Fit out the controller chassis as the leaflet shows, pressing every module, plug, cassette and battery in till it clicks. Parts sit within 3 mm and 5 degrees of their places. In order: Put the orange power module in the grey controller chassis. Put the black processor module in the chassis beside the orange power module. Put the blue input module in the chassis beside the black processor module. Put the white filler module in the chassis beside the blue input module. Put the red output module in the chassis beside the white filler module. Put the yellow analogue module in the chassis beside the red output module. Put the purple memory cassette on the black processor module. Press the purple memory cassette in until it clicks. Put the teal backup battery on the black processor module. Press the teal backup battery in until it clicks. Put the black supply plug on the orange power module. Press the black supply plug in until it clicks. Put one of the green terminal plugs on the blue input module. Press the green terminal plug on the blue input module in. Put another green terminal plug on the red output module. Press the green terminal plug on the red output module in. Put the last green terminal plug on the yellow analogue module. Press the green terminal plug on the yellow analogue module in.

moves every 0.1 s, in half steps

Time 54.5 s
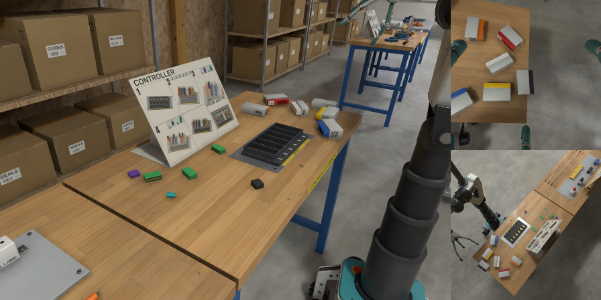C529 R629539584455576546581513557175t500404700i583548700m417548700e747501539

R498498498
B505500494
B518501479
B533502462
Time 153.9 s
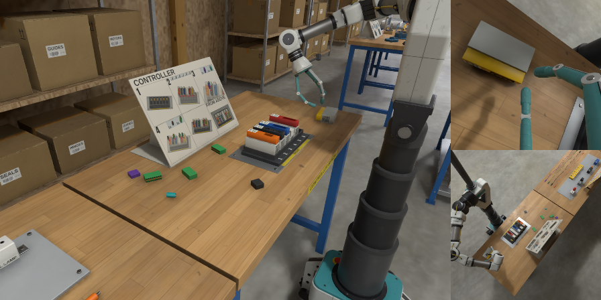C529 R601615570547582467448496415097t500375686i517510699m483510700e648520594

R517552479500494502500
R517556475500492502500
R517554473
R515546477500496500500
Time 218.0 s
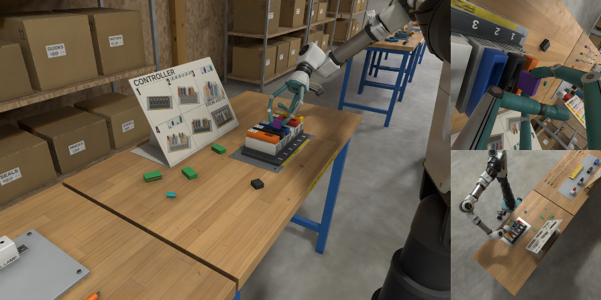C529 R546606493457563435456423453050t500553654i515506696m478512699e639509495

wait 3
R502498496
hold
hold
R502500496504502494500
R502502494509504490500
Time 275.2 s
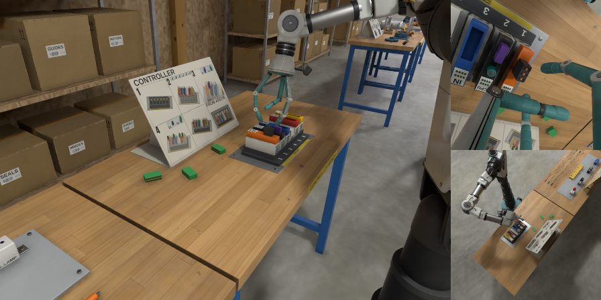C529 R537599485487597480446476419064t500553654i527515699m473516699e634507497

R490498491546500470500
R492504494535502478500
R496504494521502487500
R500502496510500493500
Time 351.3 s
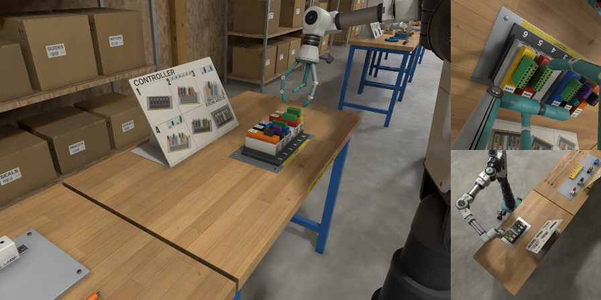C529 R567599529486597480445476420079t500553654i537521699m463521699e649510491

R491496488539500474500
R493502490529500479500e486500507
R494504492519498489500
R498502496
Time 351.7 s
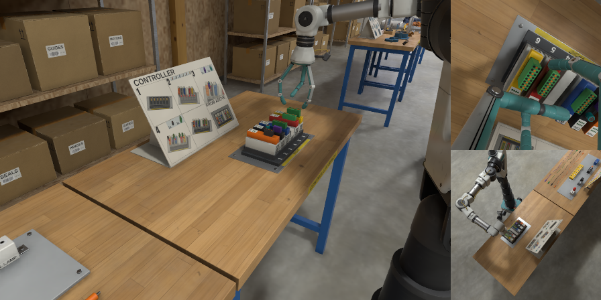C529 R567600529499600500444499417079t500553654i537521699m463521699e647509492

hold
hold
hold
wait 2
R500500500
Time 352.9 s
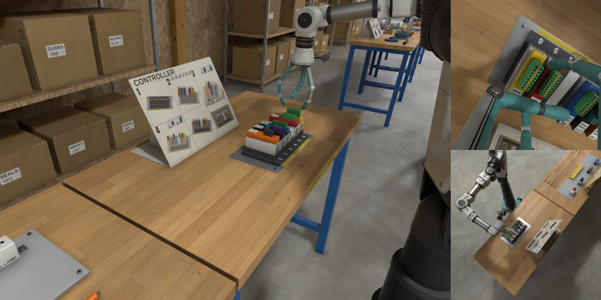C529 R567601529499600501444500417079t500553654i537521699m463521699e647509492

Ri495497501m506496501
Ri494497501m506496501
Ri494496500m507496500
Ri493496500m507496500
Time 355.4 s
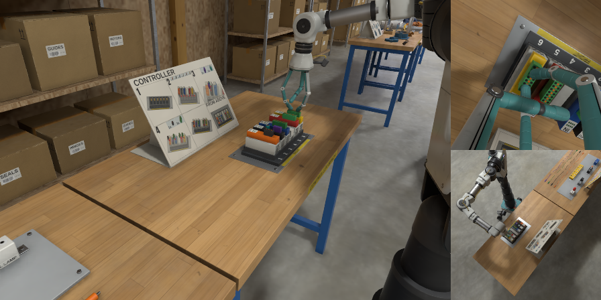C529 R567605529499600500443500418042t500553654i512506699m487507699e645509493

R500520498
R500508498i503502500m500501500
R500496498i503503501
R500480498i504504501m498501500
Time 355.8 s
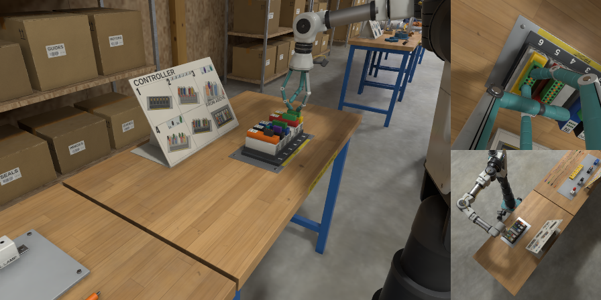C529 R567605529500600500443500418043t500553654i513508699m487508699e645509492

R500464496i505504502m498501501
R500464496i501501501m499500501
Ri498498500
Ri497497499m501499500
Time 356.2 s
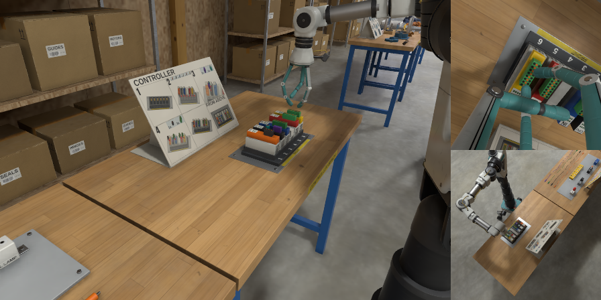C529 R567601529500600500443500418046t500553654i515509700m486508700e646509492

hold
hold
R500480496
R500460496
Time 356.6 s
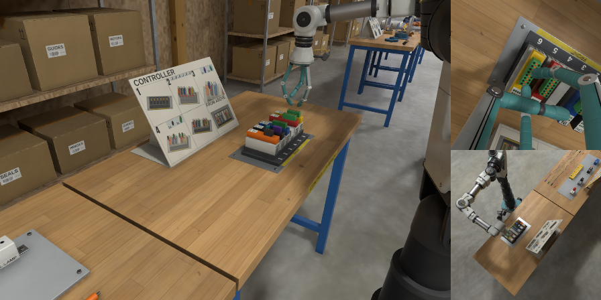C529 R566599529500600500443500418044t500553654i514508700m486508700e646509492

R502434496e508504496
R504416494
R510404495491500512500
R514402495481500523500
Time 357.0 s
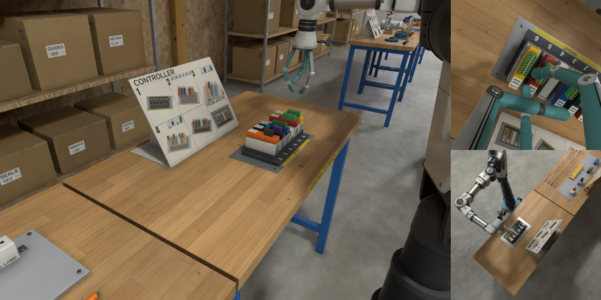C529 R567585529497600498443496418044t500553654i514508700m486508700e649509491

R518416497472500531500
R516436499470500533500
R512456501474500531500e523514487
R508470500481500525500e516516491
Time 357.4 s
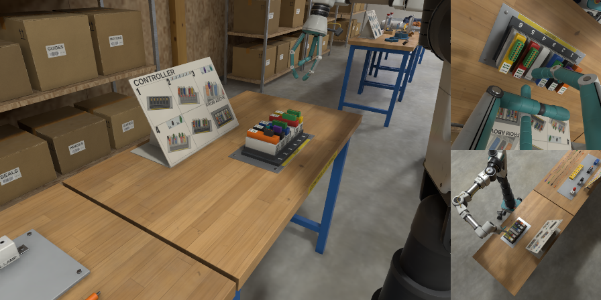C529 R568575528478596482446473420044t500553654i514508700m486508700e655509487

R506482498e510514495
hold
hold
hold
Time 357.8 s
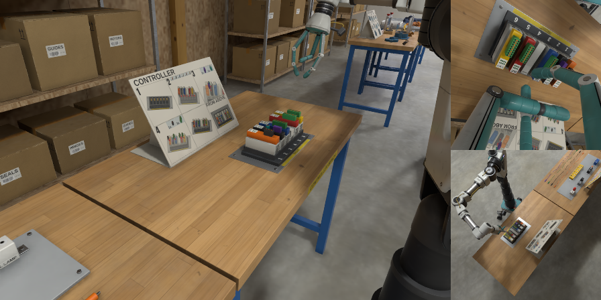C529 R569573528474594479448468421044t500553654i514508700m486508700e657510486

hold
Rt500472528i496498500m504498500
Rt500441542i501501500m499501500
Rt500437536i507504500m493504500
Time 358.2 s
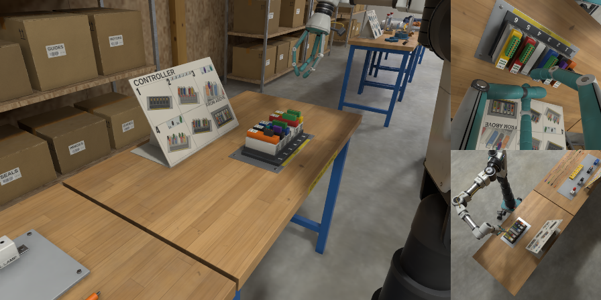C529 R569573528474594479448468421015t500511689i513508700m487508700e657510486

Rt500451518i513507500m487507500
Rt500472506i515509500m485509500
Rt500474503i515509500m485509500
Rt500477501i515509500m485509500
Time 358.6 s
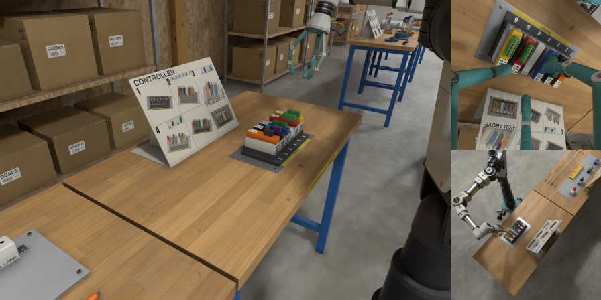C529 R569573528474594479448468421058t500466700i531518700m469518700e657510486

Rt500478500i515509500m484509500
Rt500482500i516509500m484509500
Rt500483500i516509500m484509500
Rt500483500i516509500m485509500
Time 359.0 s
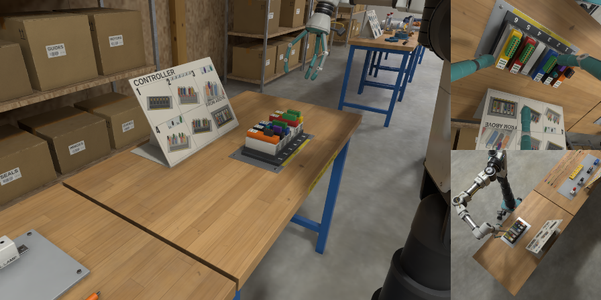C529 R569573528474594479448468421105t500441700i551529700m449529700e657510486

Rt500483500i515509500m485509500
Rt500483499i515509499m485509499
Rt500483499i515509499m485509499
Rt500483500i515509500m485509500
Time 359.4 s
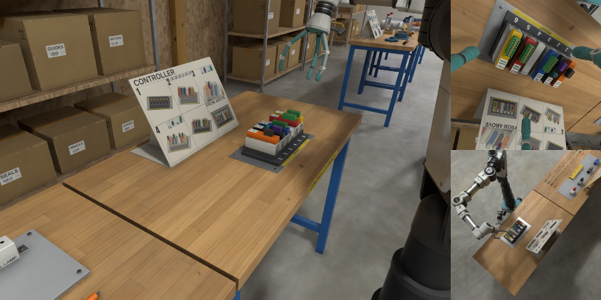C529 R569573528474594479448468421150t500418699i570541699m430541700e657510486

Rt500483500i512506501m485509500
Ri510506500m489506500
Rt500494500i506503500
hold
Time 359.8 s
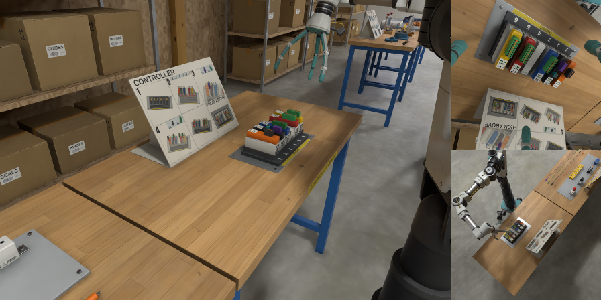C529 R569573528474594479448468421175t500404699i583548700m416549699e657510486

hold
hold
hold
hold
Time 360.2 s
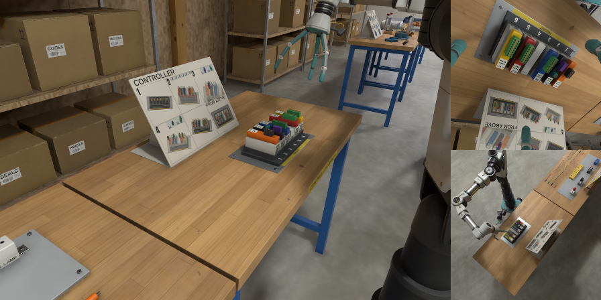C529 R569573528474594479448468421175t500403700i584548700m416549700e657510486

done
